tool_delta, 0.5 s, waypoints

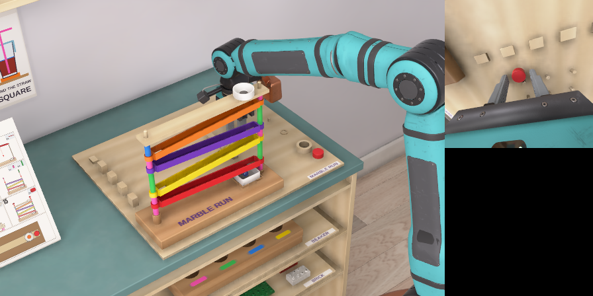R -13 1177 1571, 0 100 0, -55 0 84, 44. Camera 1209, -3 62 79, 100 4 0

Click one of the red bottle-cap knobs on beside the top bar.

R500499508500500500500
